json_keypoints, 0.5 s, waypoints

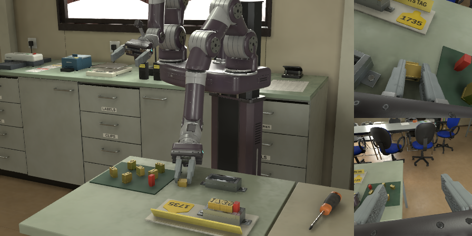R 390 -78 325, 91 30 -29, 35 -93 12, 94. L 507 344 17, 69 52 -50, 59 -81 -1, 27. Base. Camera 1439 1326 578, -66 -71 -26, -73 68 -1
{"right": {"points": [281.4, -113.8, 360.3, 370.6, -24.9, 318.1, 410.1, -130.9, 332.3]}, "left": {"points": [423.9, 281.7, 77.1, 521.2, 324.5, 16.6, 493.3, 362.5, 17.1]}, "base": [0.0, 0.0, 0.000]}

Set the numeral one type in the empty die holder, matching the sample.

{"right": {"points": [281.6, -113.7, 360.2, 370.8, -24.8, 318.0, 410.3, -130.7, 332.2]}, "left": {"points": [423.7, 282.0, 81.0, 512.8, 335.6, 20.3, 500.9, 351.9, 20.5]}, "base": [0.0, -0.1, 0.000]}
